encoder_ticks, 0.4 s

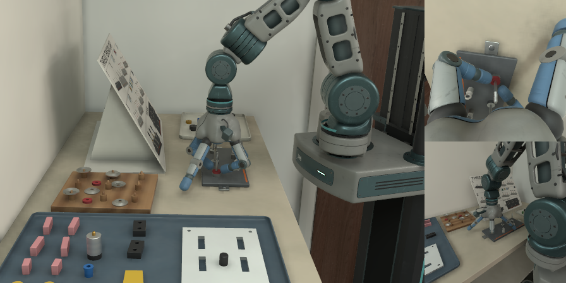R joints -56 77 10 131 0 39 33, 423 32 9, 0 0 -100, 58 -82 0, 22, tips 0 -21 127, 125 0 137, 0 20 128, -124 0 138. Torso joints 548. Base. Camera 872 1170 504, -34 -89 -32, -94 34 4
1417,2920,2164,3538,2050,2492,2429,22,0,-21,127,125,0,137,0,20,128,-124,0,138,548,0,0,2048

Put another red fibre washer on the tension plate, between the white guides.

1420,2916,2102,3517,2050,2574,2429,29,0,-23,127,124,0,138,0,24,128,-124,0,138,548,0,0,2048
